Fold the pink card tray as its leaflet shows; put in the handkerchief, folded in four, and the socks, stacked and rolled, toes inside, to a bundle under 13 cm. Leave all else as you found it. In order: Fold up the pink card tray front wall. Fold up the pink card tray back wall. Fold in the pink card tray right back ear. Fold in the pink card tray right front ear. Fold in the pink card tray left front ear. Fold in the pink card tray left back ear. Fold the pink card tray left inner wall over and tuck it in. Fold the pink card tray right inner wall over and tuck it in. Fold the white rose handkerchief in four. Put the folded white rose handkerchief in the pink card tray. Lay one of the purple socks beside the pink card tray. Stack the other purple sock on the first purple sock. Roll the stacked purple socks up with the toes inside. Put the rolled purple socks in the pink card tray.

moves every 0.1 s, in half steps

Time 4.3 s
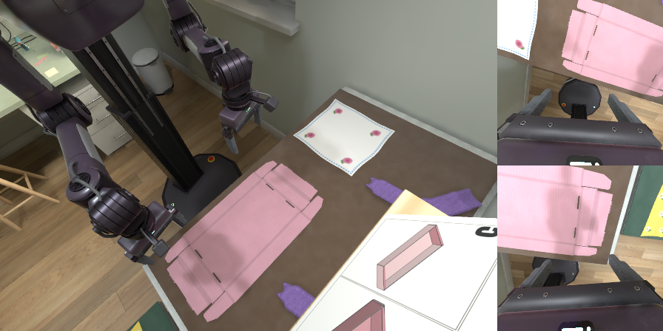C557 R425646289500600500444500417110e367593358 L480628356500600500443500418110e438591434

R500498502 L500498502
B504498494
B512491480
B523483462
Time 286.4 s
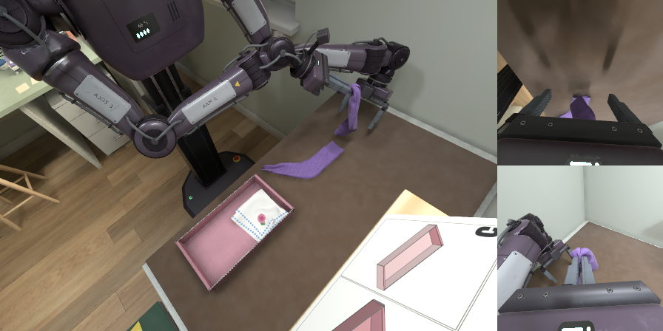C557 R551615379583554490488500401006e427600340 L571666395463587467566500425109e502604416

hold
hold
hold
hold
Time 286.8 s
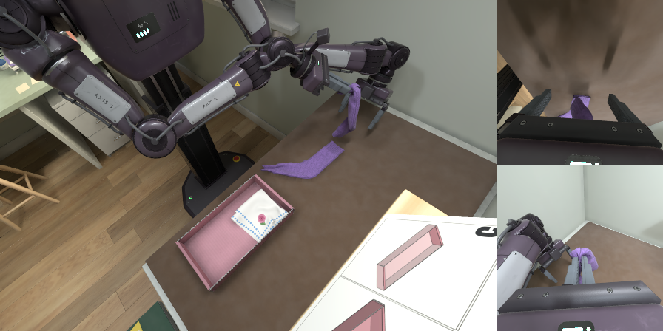C557 R551615379583554490488500401006e427600340 L571666395463587467566500425109e502604416

hold
hold
hold
hold
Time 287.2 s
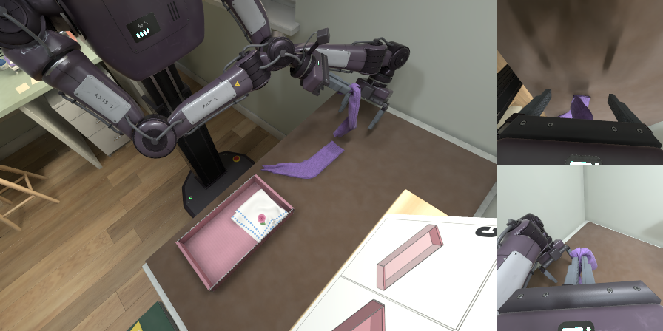C557 R551615379583554490488500401006e427600340 L571666395463587467566500425109e502604416

hold
hold
hold
hold
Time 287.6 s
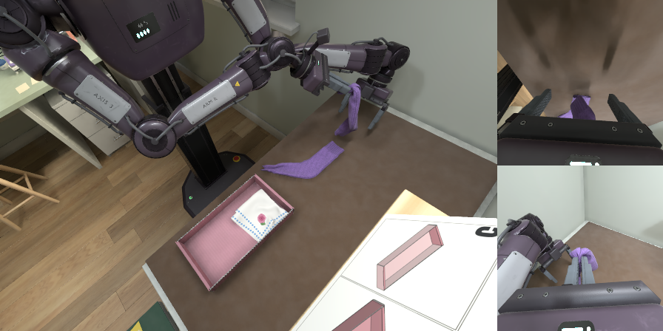C557 R551615379583554490488500401006e427600340 L571666395463587467566500425109e502604416

hold
hold
hold
hold
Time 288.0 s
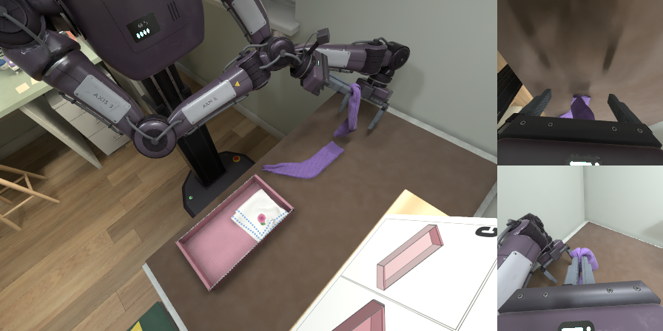C557 R551615379583554490488500401006e427600340 L571666395463587467566500425109e502604416

hold
hold
hold
hold
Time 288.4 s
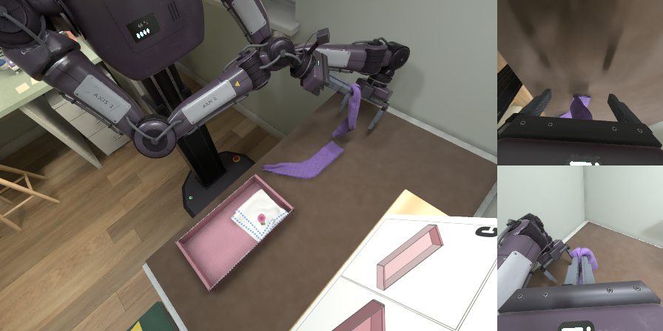C557 R551615379583554490488500401006e427600340 L571666395463587467566500425109e502604416

hold
hold
hold
hold
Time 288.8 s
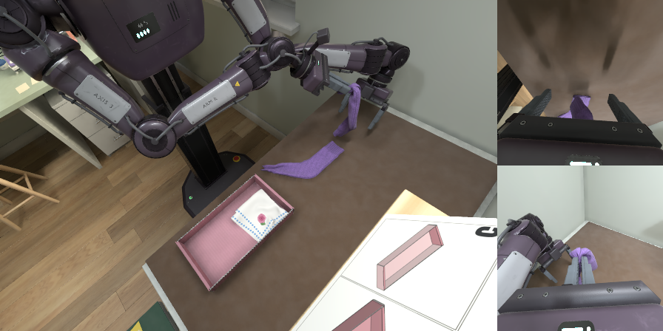C557 R551615379583554490488500401006e427600340 L571666395463587467566500425109e502604416

hold
hold
hold
hold
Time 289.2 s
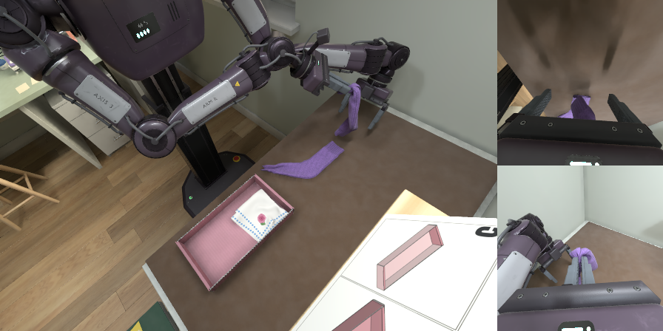C557 R551615379583554490488500401006e427600340 L571666395463587467566500425109e502604416

R496506500
R494514498
R492522494500500502500
R488526492500500504500
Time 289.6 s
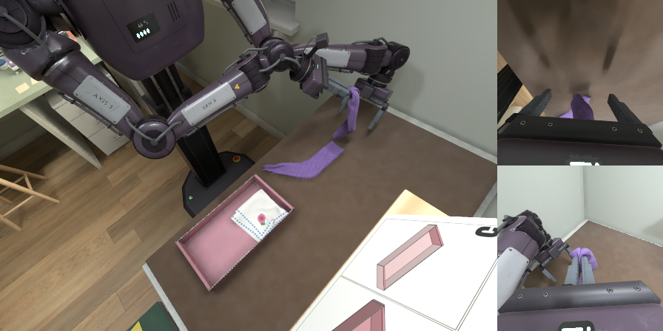C557 R550618378583555490488500401006e426601340 L571666395463587467566500425109e502604416

R478526487500502504500
R471524481500502504500
R465518479502504506500
R463516477502504508500
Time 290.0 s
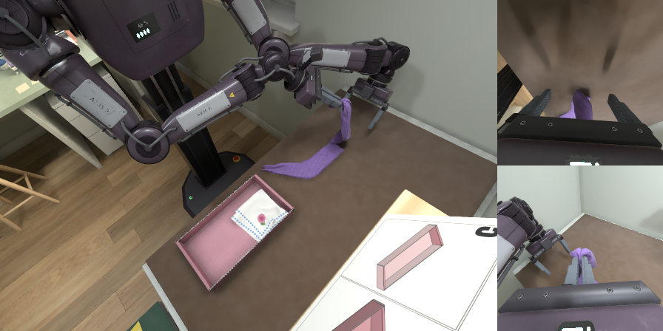C557 R545624374580558489486500401006e422603338 L571666395463587467566500425109e502604416

R463514479502504508500
R461516481502504508500
R459516483500504510500
R458516485500502510500
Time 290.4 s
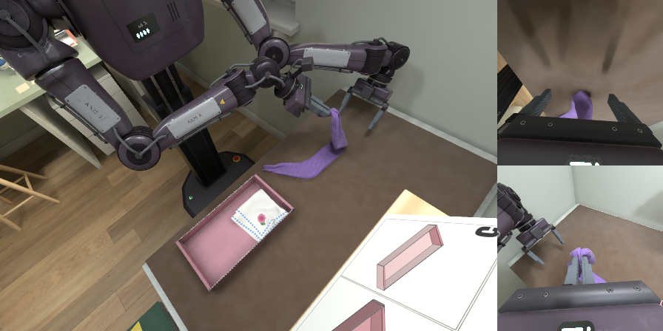C557 R537628370576564487484500401006e415605335 L571666395463587467566500425109e502604416

R458516487502502510500
R458516487502502512500
R462514491502502510500
R468514493502502508500
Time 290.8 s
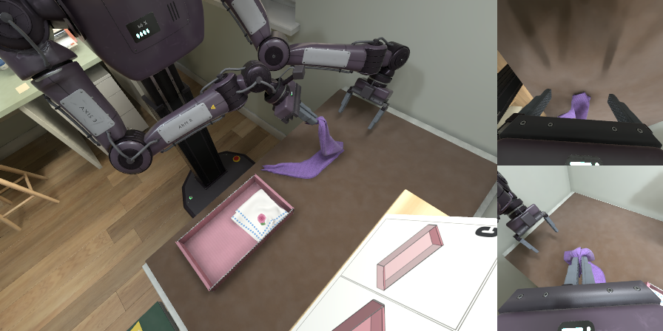C557 R529631367571570487482499402006e409607335 L571666395463587467566500425109e502604416

R474510495502500508500
R480506495502500506500
R488502498
hold
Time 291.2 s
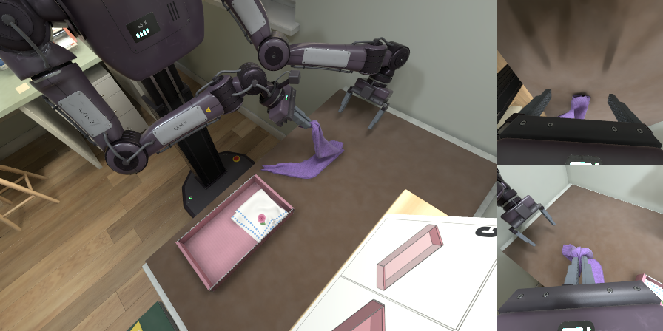C557 R524634366567573488482500402006e406609336 L571666395463587467566500425109e502604416

hold
hold
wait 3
R498500500
hold
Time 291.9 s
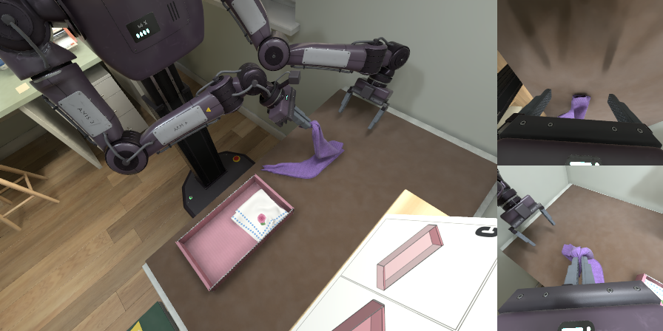C557 R524634366567573488482500402006e406609336 L571666395463587467566500425109e502604416

hold
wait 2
R490504498500500502500
R482510495500500504500
R476516491502500506500
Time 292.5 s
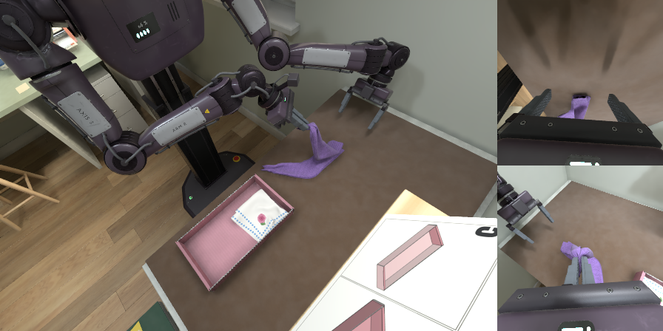C557 R522636365565575488482500402006e405609336 L571666395463587467566500425109e502604416

R472520489502500510500
R466524487502498512500
R462528487502498512500
R460532487502500512500
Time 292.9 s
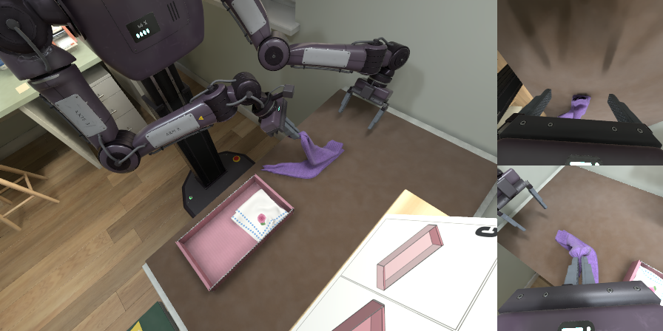C557 R515642362558581489483500401006e399611339 L571666395463587467566500425109e502604416

R462532487502500512500
R462532489502498514500
R462534491503498516500
R464536491503498516500
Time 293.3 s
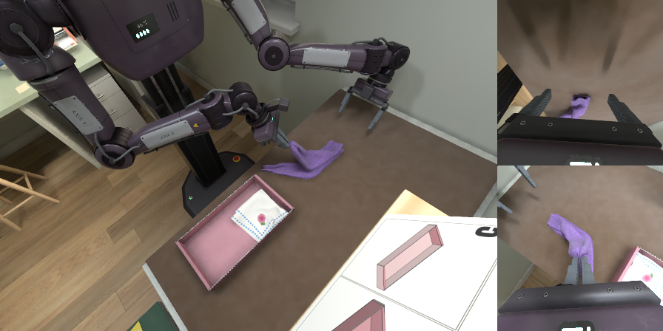C557 R507650360549587492484500401006e393613344 L571666395463587467566500425109e503604416

R466536493502498514500
R466538495501500516500
R468540495503500516500
R470540495503498516500
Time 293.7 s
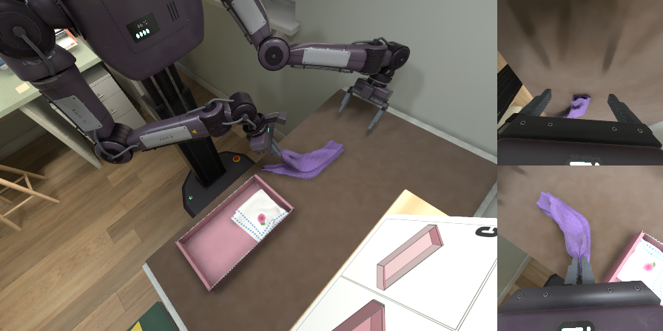C557 R501657359540592494485500401006e390614349 L571666395463587467566500425109e503604416

R472542497501498518500
R476544499501500518500
R480544497503500518500
R484538499503500516500
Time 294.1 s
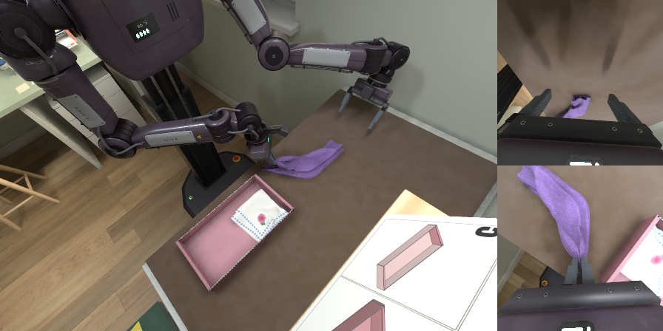C557 R496667358526596496486500401006e391615353 L571666395463587467566500425109e503604416

R486532500502500514500
R488526500500500510500
R490520500500500508500
R494510500
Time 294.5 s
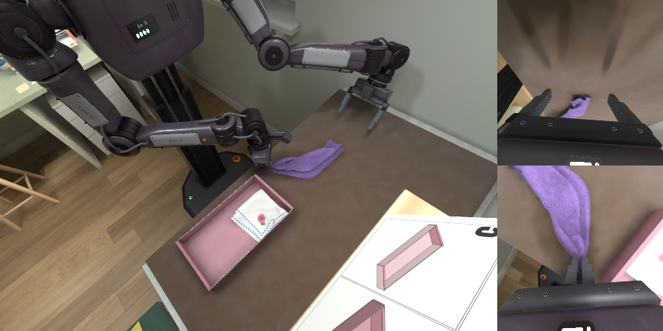C557 R494674358517598497486499401006e394615354 L571666395463587467566500425109e503604416

hold
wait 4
R498498498
hold
hold
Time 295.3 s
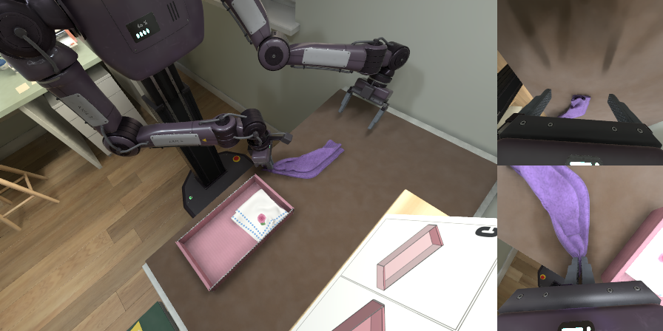C557 R494674358517598497486499401006e394615354 L571666395463587467566500425109e503604416

hold
R498498500502500500535
hold
hold
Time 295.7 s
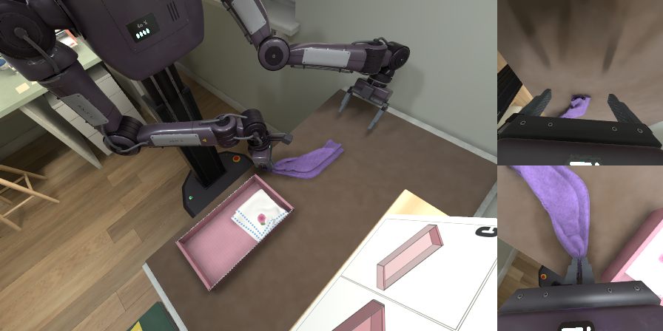C557 R494674358517598498486500401006e394615355 L571666395463587467566500425109e503604416

hold
hold
hold
hold
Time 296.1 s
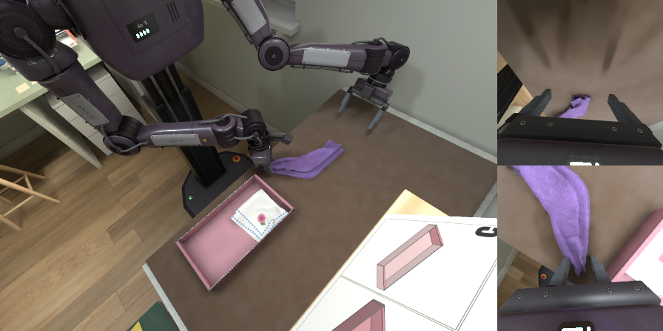C557 R494674358517599498486500401041e394615355 L571666395463587467566500425109e503604416

hold
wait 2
R498486502498496496500 L492498494500500502497
R498470502496488494503 L486500490498500504500
R496460500494482492503 L481502483496500504500
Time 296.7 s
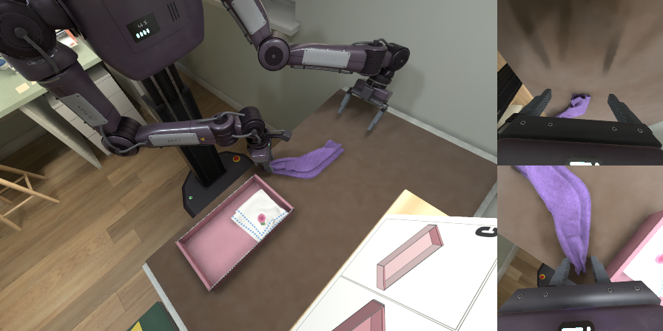C557 R494672358519598497488499401041e393615354 L571666394462586467566500425109e502604416

R496454498492480488505 L477504481496500504500
R498454498490474486500 L475506477496500504492
R498454498490470486507 L471508475496500506487
R498460494488470486500 L471510473496500506500
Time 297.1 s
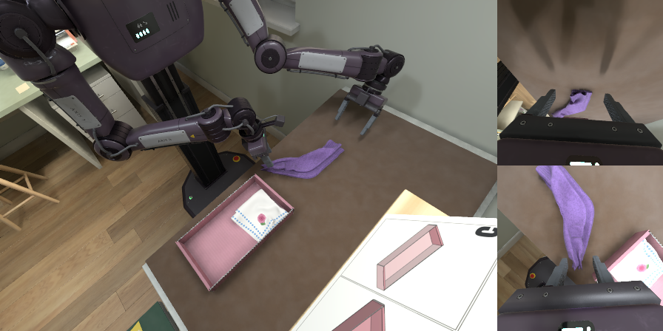C557 R494661357530595495509492401048e388615351 L565668389458583464566500425093e500604413

R498468492486470488504 L473512473496500504496
R500472492486470488500e489492462 L473514475496500504500
R498472490484470487503e487490458 L473514477496500504500
R498474486484470487500e485490455 L473516475496500504500
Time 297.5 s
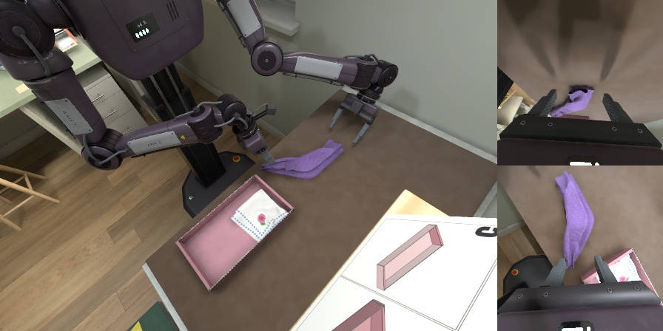C557 R494654355541591493530479407055e384613342 L559671383455580461566500425089e497604410

R498476486484470487503e488488454 L473518475496500504500
R499476484482470487500e488484448 L475518477496500504500
R499478484480472487503e490478444 L475518477496500504500
R499480484480472489500 L479516481496500504500
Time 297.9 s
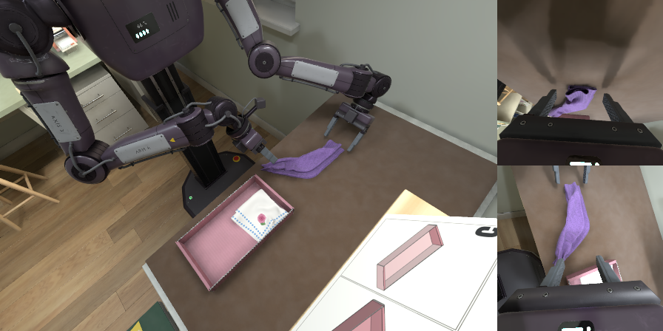C557 R494649352551586491548463420061e381609330 L554676378452578459566500425089e495604408

R499482482478472489503 L481516483496500504500
R501484482478474489500 L484512487496500504500
R501486484478474489503 L488508490496500504500
R499488484476474489500 L494502496
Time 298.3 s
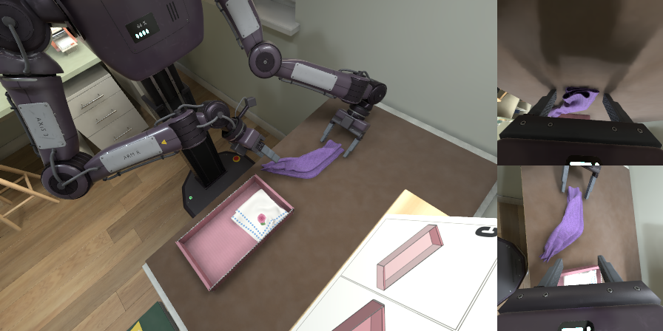C557 R495646348560579489559447439066e380601317 L551679374450575456566500425089e496603407

R499488482476474491503 L496500500500500500460
R501490482476476491500 L496500500500500500460
R501492484474476491500 L496500500500500500460
R499494484474476491500
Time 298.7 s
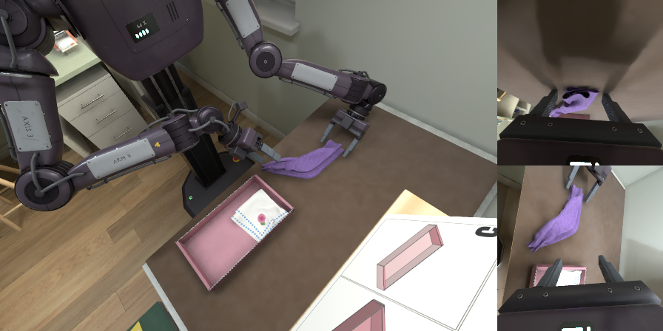C557 R495644344567573486565433463069e380593307 L551679374450574456566500425079e496603407

R500496486474478491504 L496500500502500500460
R502496486472478491500 L498500498500500500460
R501496484472478493500 L498500500500500500490
R500498486472478493500 L496500502500500500490
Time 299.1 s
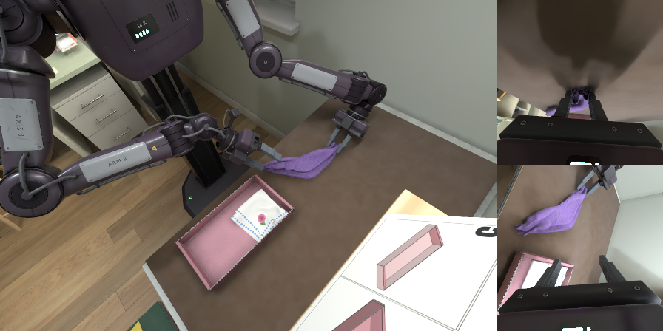C557 R496643340574565484565424490073e381587301 L551679374450575456566500425026e496603407

R500498486470480493504 L496500502500500500490
R501498484470480493500 L496500502500500500490
R503498484470480493500 L496500502500500500490
R502498486470482495500 L498500500500500500490
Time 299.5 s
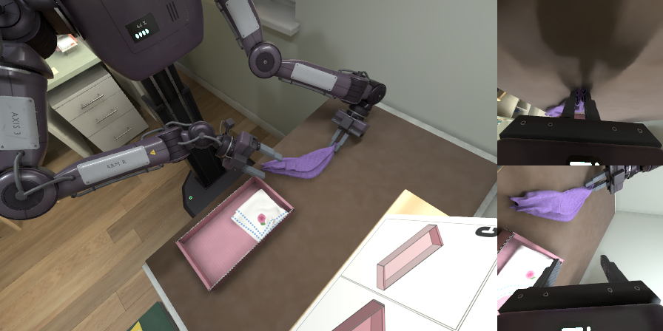C557 R496643337580557482560422518077e382584299 L551679374450574456566500425013e495604407

R502498486468482495503 L498500500500500500493
R503500484468482495500 L498500500500500500493
R503500484468484495500 L498500500500500500493
R503500484468484495500 L500500500500500500493
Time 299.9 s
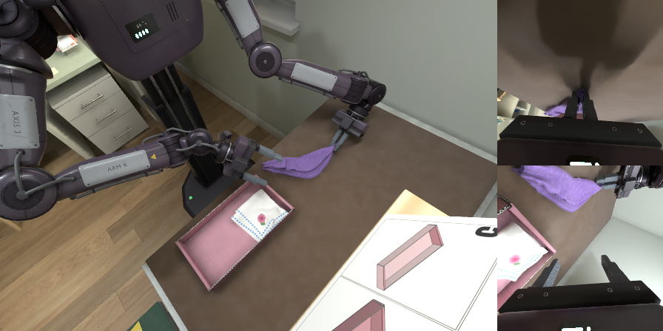C557 R497643333584550480553428544080e384582297 L551679374450574456566500425008e496603407

R503500484468484495503e514492494
R502502486468486495500e516494497
R504502486468486495500e516498499
R504502486466488495500
